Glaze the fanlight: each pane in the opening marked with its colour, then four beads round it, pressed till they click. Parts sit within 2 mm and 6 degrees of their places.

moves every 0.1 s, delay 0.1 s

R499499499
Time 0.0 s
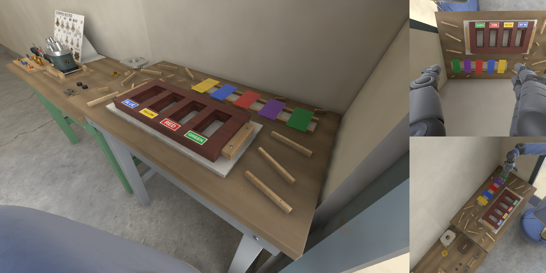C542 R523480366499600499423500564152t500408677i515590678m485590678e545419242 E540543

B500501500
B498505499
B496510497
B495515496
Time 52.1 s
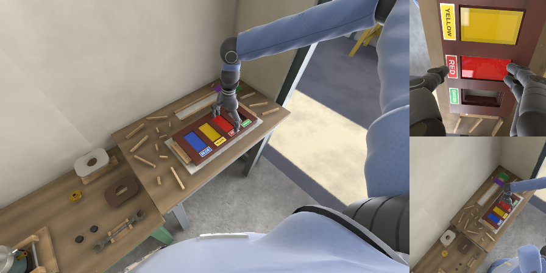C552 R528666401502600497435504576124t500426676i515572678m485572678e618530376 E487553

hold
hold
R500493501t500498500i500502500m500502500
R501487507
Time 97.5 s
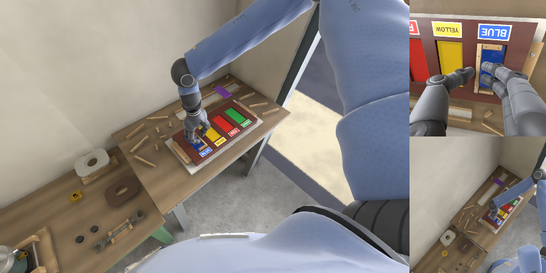C552 R494668379509599507424511436013t500482677i515517678m485517678e575521387 E487553

R500494499495500506500
R500495499496500506500
R500497499497500504500
hold
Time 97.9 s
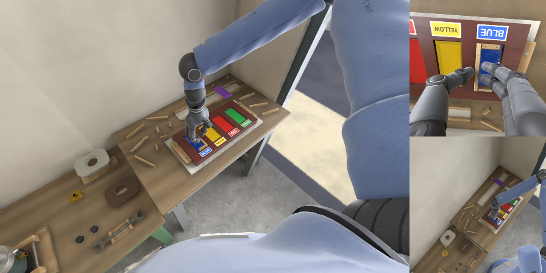C552 R494667379501600501424502436014t500481677i515517678m485517678e584522386 E487553

hold
hold
hold
hold
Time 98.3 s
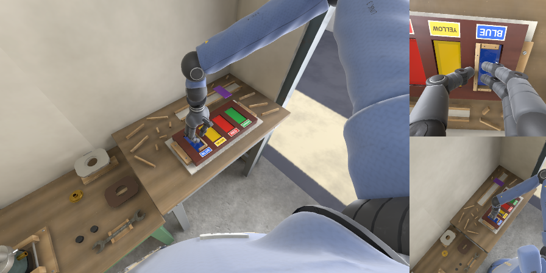C552 R494667379500600500424500436014t500481677i515517678m485517678e586523386 E487553

R501498499
hold
hold
hold
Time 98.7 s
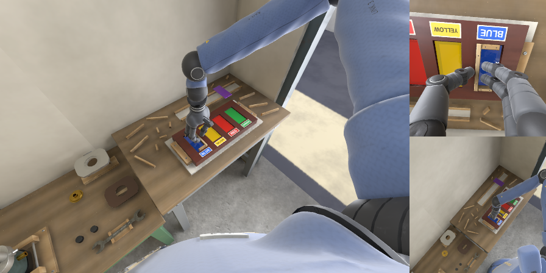C552 R494666379500600500424500436014t500481677i515517678m485517678e586523386 E487553

Rt500505500i500495500m500495500
R499499499
Rt500505500i500495500m500495500
Rt500505500i500495500m500495500
Rt500505500i500495500m500495500
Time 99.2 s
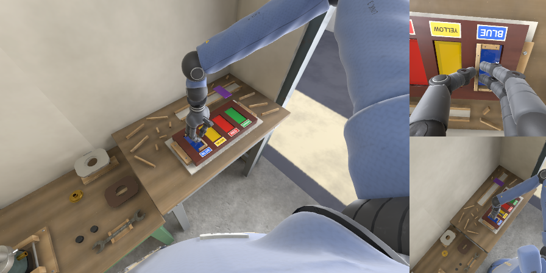C552 R494667379500600500424500436004t500486677i515513678m485512678e586523386 E487553

Rt500505500i500495500m500495500
Rt500504498i500497498m500496498
R500500499
R500503499t500505498i500496498m500495498
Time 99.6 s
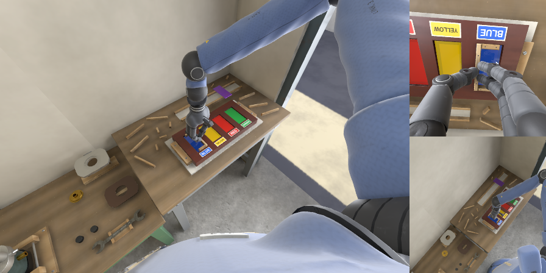C552 R494666379500600500424500436000t500491676i515508677m485508678e586523386 E487553

R500507499
R500509499
Ri500497500
hold
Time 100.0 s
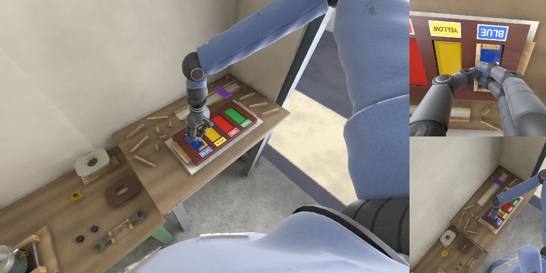C552 R494667380500600500424500436000t500492675i515507677m485507677e586524386 E487553

hold
R499502499i500498500m500498500
R496495499t500497500i500503500m500503500
R485488498500498500500t500490501i500510501m500510501e489492501
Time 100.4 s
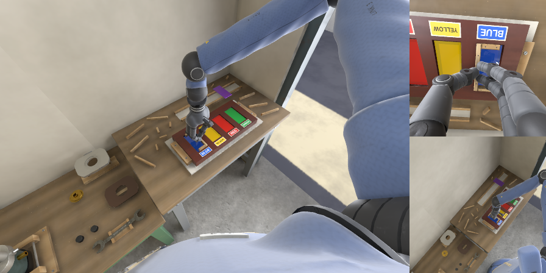C552 R494667380500600500424500436000t500492676i515507677m485507678e586523386 E487553

R471482497501493500500t500486501i500513501m500513501e474486502
R456484496502480499500i500511501m500511501e455486504
R446491495502466498500e441488504
R443496496503456498500e438490502
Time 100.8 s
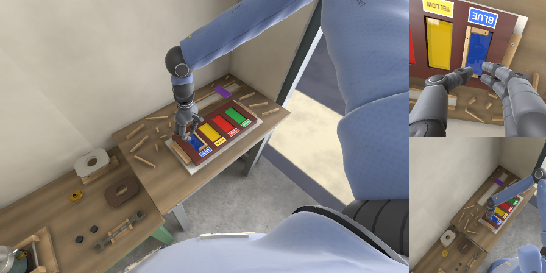C552 R480661378501600501439501421018t500479677i515519678m485519678e574518387 E487553

R445498496503452499500e442491499
R446499496503451500500e445491496
R446499496504451501500e449492494
R446499496504451501500e454493493
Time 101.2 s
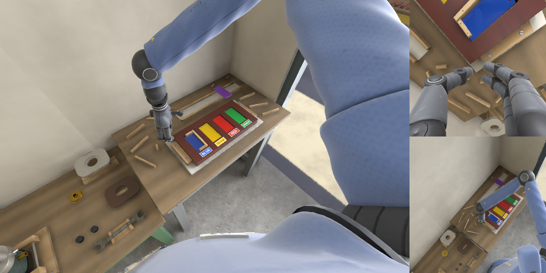C552 R454661377499600506515506401020t500478677i515520678m485520678e542512385 E487553

R446498497503451502500e457493491
R446499497503454502500
R449501497503459502500
R457505497502471502500
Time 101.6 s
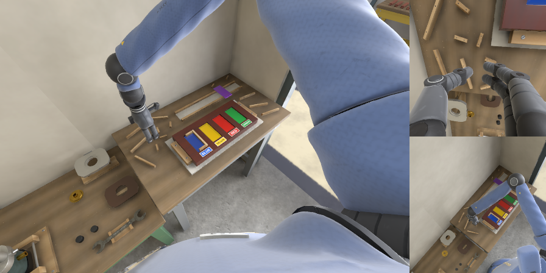C552 R433661376494600508569510429020t500478677i515520678m485520678e527509382 E487553

R467509498501484502500
R481511499500493502500e486511499
R492510500
R498505499
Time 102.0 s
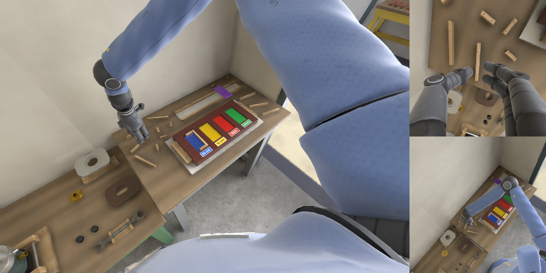C552 R421665376490599506583512446020t500478677i515520678m485520678e516512379 E487553

hold
hold
hold
R498505501
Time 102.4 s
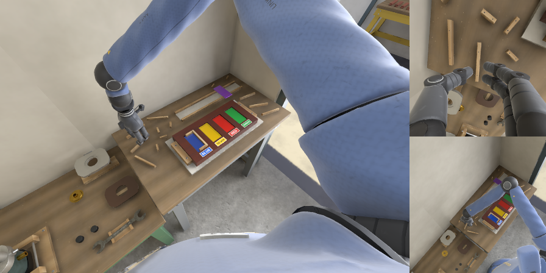C552 R421666376490599506583512446020t500478677i515520678m485520678e516513379 E487553

R497512502
R496519501
R497521500
R498519500
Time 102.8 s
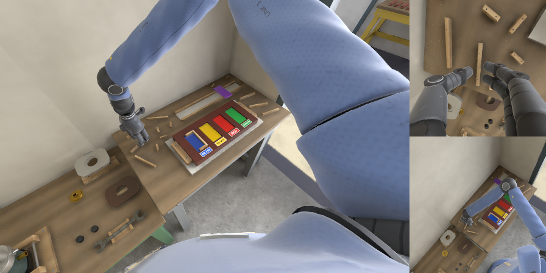C552 R420673376490599506583512446020t500478677i515520678m485520678e514517380 E487553

R499515500
R500510499
R500505499
R500502499
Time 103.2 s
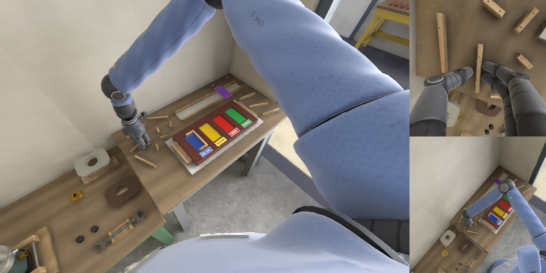C552 R420679377490599506583512446020t500478677i515520678m485520678e513523381 E487553

hold
R499501499m500501500
hold
Rt500504500i500497500m500497500
Rt500505500i500496500m500496500
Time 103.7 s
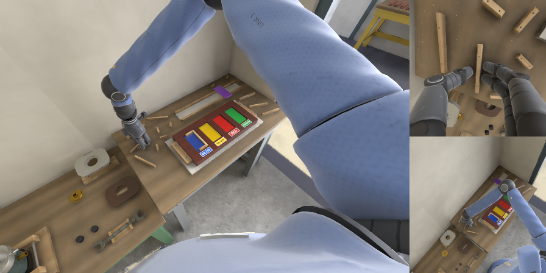C552 R420679377490599506583512446019t500479677i515520678m485520678e512523381 E487553

Rt500505500
Rt500505500i500496500m500496500
Rt500505500i500496501m500496501
Rt500505500
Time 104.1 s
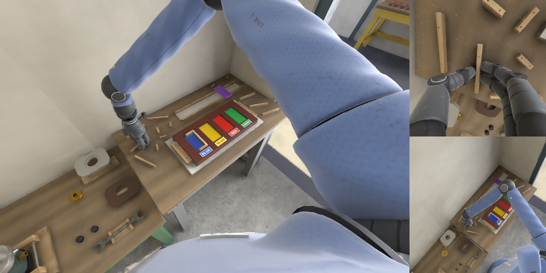C552 R420679377490599506583512446009t500484677i515515677m485515678e512523381 E487553

Rt500501499i500501500m500501500
Rt500504498i500498499m500498499
Rt500508496i500495497m500495497
Rt500510496i500493497m500493497
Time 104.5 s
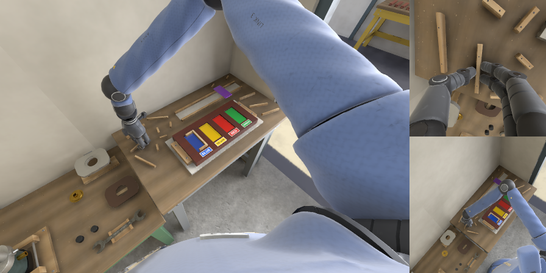C552 R420679377490599506583512446007t500485676i515515678m485515678e512523381 E487553

R500499499
R500493499i500494498
R500485498
R501473497e504480497
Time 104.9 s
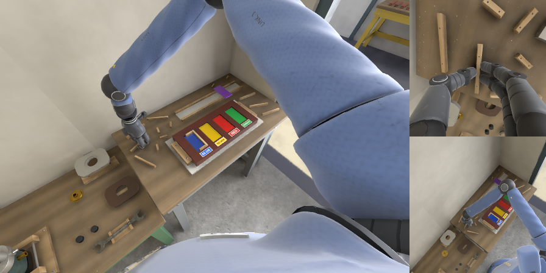C552 R420676377489599507583512446005t500486676i515514677m485514677e513521381 E487553

R504464497500498499500
R515464497500492499500
R528471495500485500500
R544481495500475500500
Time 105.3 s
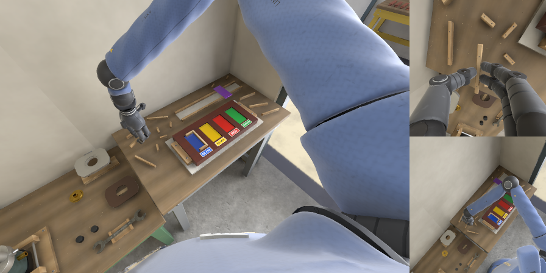C552 R425664376490599506587512453005t500486676i515514677m485514677e518511380 E487553

R556489495499466499500e545474502
R561495495499462499500e546477501
R562497494499461500500e546481500
R562499494499461499500e542481498
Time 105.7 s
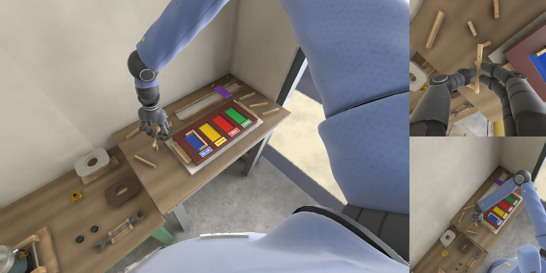C552 R449660374488599501599512501005t500486676i515514677m485514677e536499380 E487553

R561499494500462499500e542486498
R557499494500465499500e554504504
R551500495500471499500e563520508
R541503497499481499500e556527508
